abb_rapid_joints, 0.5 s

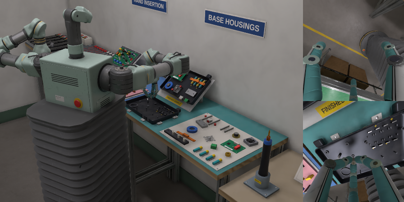R joints 87 22 -96 88 -123 100 24, 529 -84 857, 0 0 -100, -98 -21 0, 8, tips 0 -11 146, 10 6 146, -10 6 146. L joints 113 97 -79 138 -128 151 -72, 219 422 1041, 0 0 -100, 56 -83 0, 142, tips 0 82 147, 71 -41 147, -71 -41 147. Torso joints 330. Base. Camera -1076 -988 1711, 78 44 -44, 48 -88 -2
T_ROB_R: MoveAbsJ [86.9,21.9,-96.0,88.1,-123.2,99.6,23.8], vmax, fine, tool0;
T_ROB_R: g_MoveTo 7.6;
T_ROB_R: Set_thumb [0.0,-11.4,146.0];
T_ROB_R: Set_index [10.4,5.9,146.3];
T_ROB_R: Set_middle [-10.5,5.9,146.2];
T_ROB_L: MoveAbsJ [113.3,96.9,-79.0,138.5,-127.5,150.8,-71.6], vmax, fine, tool0;
T_ROB_L: g_MoveTo 142.1;
T_ROB_L: Set_thumb [0.0,82.0,146.6];
T_ROB_L: Set_index [71.1,-41.0,146.5];
T_ROB_L: Set_middle [-71.1,-41.0,146.5];
Set_torso [329.8];
Set_base [0.0,0.0,0.0];

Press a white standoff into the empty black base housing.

T_ROB_R: MoveAbsJ [83.9,4.2,-96.7,55.9,-120.7,96.6,13.0], vmax, fine, tool0;
T_ROB_R: g_MoveTo 0.0;
T_ROB_R: Set_thumb [0.0,-3.3,141.7];
T_ROB_R: Set_index [0.2,-0.6,139.9];
T_ROB_R: Set_middle [-0.1,-0.5,139.9];
T_ROB_L: MoveAbsJ [113.5,96.7,-78.9,138.7,-127.4,150.9,-71.3], vmax, fine, tool0;
Set_base [0.0,0.1,0.0];
